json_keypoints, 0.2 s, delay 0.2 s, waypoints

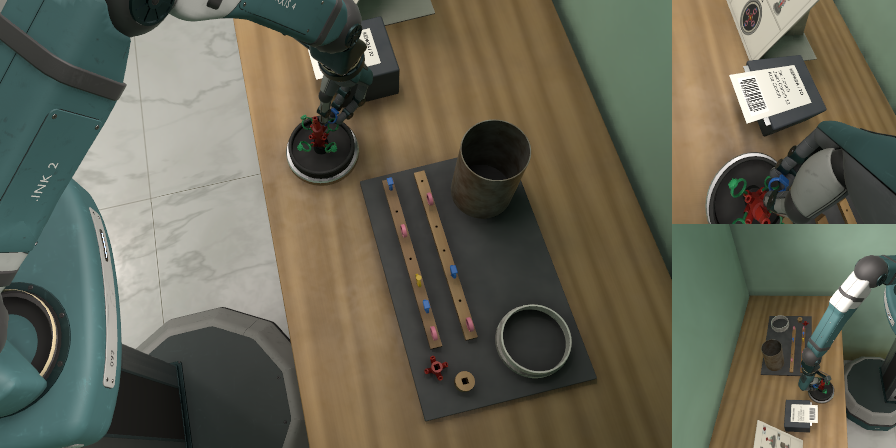R 461 338 90, -46 -22 -86, 76 41 -51, 13, tips 14 28 124, 21 58 128, 4 55 125. Base. Camera 418 -187 945, 1 36 -93, 97 -22 -8
{"arm": {"points": [515.8, 365.0, 193.0, 448.5, 331.6, 98.0, 473.3, 345.0, 81.3], "thumb": [14.3, 28.4, 123.8], "index": [21.4, 57.8, 127.6], "middle": [3.7, 54.6, 124.9]}, "base": [0.0, 0.0, 0.000]}

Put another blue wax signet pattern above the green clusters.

{"arm": {"points": [518.8, 366.2, 196.1, 448.6, 331.7, 102.9, 479.9, 348.4, 82.1], "thumb": [15.0, 29.1, 123.5], "index": [23.3, 63.3, 125.2], "middle": [5.7, 65.6, 124.9]}, "base": [-0.1, 0.0, 0.001]}
